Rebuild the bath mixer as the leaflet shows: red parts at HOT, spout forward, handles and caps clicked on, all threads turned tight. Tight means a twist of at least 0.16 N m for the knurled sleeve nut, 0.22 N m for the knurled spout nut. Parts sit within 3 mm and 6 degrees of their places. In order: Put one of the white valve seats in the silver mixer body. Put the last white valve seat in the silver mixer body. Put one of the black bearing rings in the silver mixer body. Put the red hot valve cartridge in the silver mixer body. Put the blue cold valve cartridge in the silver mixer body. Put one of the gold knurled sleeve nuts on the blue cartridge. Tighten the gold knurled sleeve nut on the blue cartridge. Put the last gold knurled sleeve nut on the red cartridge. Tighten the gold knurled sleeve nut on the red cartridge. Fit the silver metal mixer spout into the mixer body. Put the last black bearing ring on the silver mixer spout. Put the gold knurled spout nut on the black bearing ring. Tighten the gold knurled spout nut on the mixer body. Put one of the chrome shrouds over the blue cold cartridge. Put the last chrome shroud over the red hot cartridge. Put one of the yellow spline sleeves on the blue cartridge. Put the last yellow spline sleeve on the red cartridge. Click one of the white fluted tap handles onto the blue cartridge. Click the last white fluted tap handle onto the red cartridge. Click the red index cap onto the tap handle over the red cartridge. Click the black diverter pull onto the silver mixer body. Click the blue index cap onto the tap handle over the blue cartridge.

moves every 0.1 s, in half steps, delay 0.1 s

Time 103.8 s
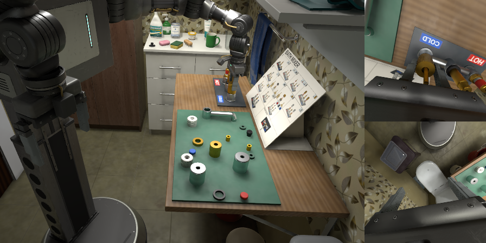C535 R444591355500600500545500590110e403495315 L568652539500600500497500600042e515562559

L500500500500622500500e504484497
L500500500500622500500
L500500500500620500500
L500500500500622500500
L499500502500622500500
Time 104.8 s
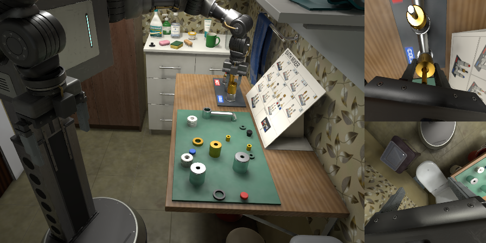C535 R444591355500600500545500590110e403495315 L568652539500600500589500454042e516557558

L498500499500622500500
L498500499500622500500
L497500501500622500500
L497500501500618500500
L497500501500594500500
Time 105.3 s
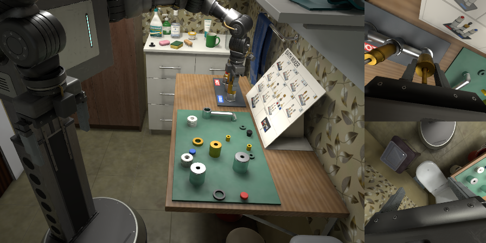C535 R444591355500600500545500590110e403495315 L568652539500600500506500400042e517555557

L497500501500570500500
L497500501500556500500
L497500501500552500500
L497500501500550500500
L497500501500550500500
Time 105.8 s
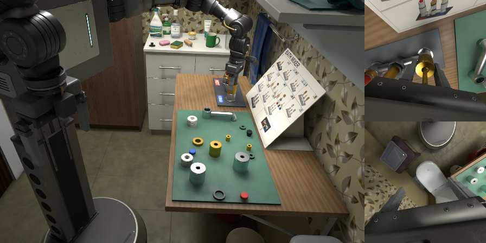C535 R444591355500600500545500590110e403495315 L568652539500600500446500416042e517553557

L497500501500552500500e498508504
L497500501500550500500
L497500501500532500500
hold
hold
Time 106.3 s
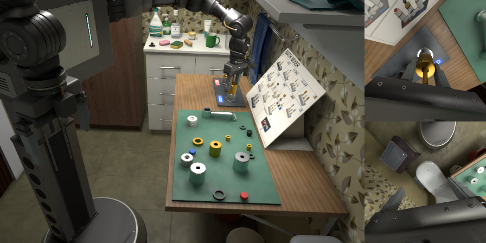C535 R444591355500600500545500590110e403495315 L568652539500600500418500442042e517554557

hold
L497500501500502500512
hold
hold
hold
